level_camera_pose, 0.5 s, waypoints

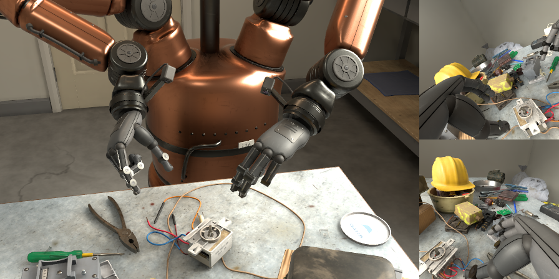R -95 406 565, 57 71 -42, -57 -2 -82, 43, tips 13 1 104, 13 77 105, 6 37 63, -8 34 56. L 55 389 524, -45 89 -13, 42 34 84, 45, tips 12 -11 104, 20 -68 105, 5 -68 105, -8 -34 55. Camera 519, 0 51 86, 100 0 0
R476602391557571458443498418043t500500500i500500500m500500500r500500500 L514597381455589487542534584045t500500500i500500500m500500500r500500500

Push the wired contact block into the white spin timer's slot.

R473594393557571459444498417043 L517589388457589486542533584046t500501500i500499500m500499500r500500499
